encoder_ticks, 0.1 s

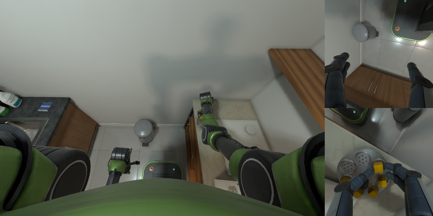R joints 9 25 50 -26 -103 -44, 542 -333 902, 4 3 -100, 81 59 5, 26, tips 0 -22 145, 12 21 147, -12 22 147. L joints -3 -44 125 0 -105 9, 173 231 953, 27 9 -96, -96 -6 -28, 126, tips 0 75 145, 12 -74 147, -12 -74 147. Torso joints 833. Base. Camera 99 1 1821, 50 1 -87, 3 -100 0
2147,2334,2622,1756,879,1543,26,0,-22,145,12,21,147,-12,22,147,2014,1546,3468,2044,858,2149,126,0,75,145,12,-74,147,-12,-74,147,833,0,0,2048

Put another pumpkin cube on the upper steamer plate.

2180,2280,2764,1750,806,1510,29,0,-23,145,12,23,147,-12,22,147,2013,1546,3468,2044,858,2150,126,0,75,145,12,-74,147,-12,-74,147,832,0,0,2048
